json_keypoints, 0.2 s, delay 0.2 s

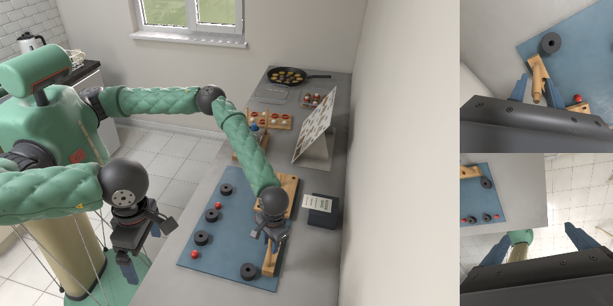R 652 -489 1312, 0 0 -100, 0 -100 0, 110. L 904 -185 1010, 0 0 -100, -71 71 0, 35. Base. Camera 935 -865 1900, -18 78 -60, 98 21 -3
{"right": {"points": [652.6, -489.5, 1431.5, 652.4, -424.3, 1311.6, 652.4, -554.3, 1311.4]}, "left": {"points": [904.3, -185.6, 1129.9, 885.2, -165.8, 1009.9, 923.8, -204.5, 1009.8]}, "base": [0.0, 0.0, 0.000]}

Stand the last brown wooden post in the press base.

{"right": {"points": [653.2, -489.2, 1431.3, 652.9, -424.2, 1311.3, 653.0, -554.2, 1311.3]}, "left": {"points": [904.7, -185.3, 1130.1, 894.3, -174.3, 1010.2, 915.3, -195.3, 1010.1]}}
